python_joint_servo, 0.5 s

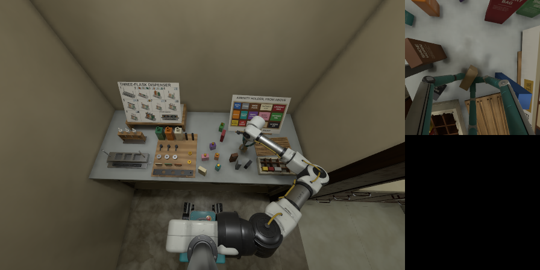R joints 66 55 -76 106 75 -88 90, 559 -298 71, 0 0 -100, 77 -64 0, 14, tips 0 -27 199, 5 4 199, -5 4 199. Torso joints 411. Base. Camera 54 -7 1100, 50 2 -87, 3 -100 0
arm.servo_j([1.160, 0.961, -1.328, 1.853, 1.302, -1.536, 1.564])
arm.gripper.move(0.014)
arm.move_thumb(0.000, -0.027, 0.199)
arm.move_index(0.005, 0.004, 0.199)
arm.move_middle(-0.005, 0.004, 0.199)
torso.move(0.411)
base.move(0.000, 0.000, 0.000)

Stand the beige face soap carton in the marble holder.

arm.servo_j([1.243, 1.218, -1.273, 1.853, 1.466, -1.574, 1.085])
arm.gripper.move(0.000)
arm.move_thumb(0.000, -0.012, 0.196)
arm.move_index(-0.002, -0.007, 0.194)
arm.move_middle(0.002, -0.005, 0.195)
